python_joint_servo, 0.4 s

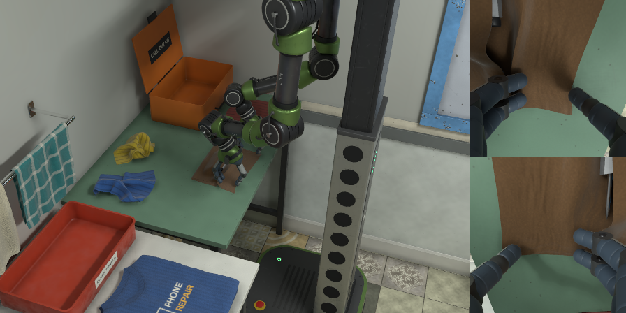R joints -18 -8 79 11 -108 17, 302 -130 23, 3 0 -100, 100 0 3, 54, tips 0 -37 146, 12 35 147, -12 34 147. L joints -26 -5 76 17 -106 26, 306 77 24, 4 0 -100, -100 0 -4, 43, tips 0 31 145, 12 -29 147, -12 -30 147. Torso joints 829. Base. Camera -278 1647 1401, 27 -75 -60, -94 -34 1
right.servo_j([-0.308, -0.137, 1.380, 0.200, -1.878, 0.304])
right.gripper.move(0.054)
right.move_thumb(0.000, -0.037, 0.146)
right.move_index(0.012, 0.035, 0.147)
right.move_middle(-0.012, 0.034, 0.147)
left.servo_j([-0.462, -0.079, 1.327, 0.288, -1.843, 0.454])
left.gripper.move(0.043)
left.move_thumb(0.000, 0.031, 0.145)
left.move_index(0.012, -0.029, 0.147)
left.move_middle(-0.012, -0.030, 0.147)
torso.move(0.829)
base.move(0.000, 0.000, 0.000)

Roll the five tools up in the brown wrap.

right.servo_j([-0.314, -0.147, 1.412, 0.198, -1.889, 0.314])
right.gripper.move(0.062)
right.move_thumb(0.000, -0.040, 0.145)
right.move_index(0.012, 0.039, 0.147)
right.move_middle(-0.012, 0.039, 0.147)
left.servo_j([-0.463, -0.088, 1.358, 0.287, -1.857, 0.460])
left.gripper.move(0.048)
left.move_thumb(0.000, 0.033, 0.145)
left.move_index(0.012, -0.032, 0.147)
left.move_middle(-0.012, -0.032, 0.147)
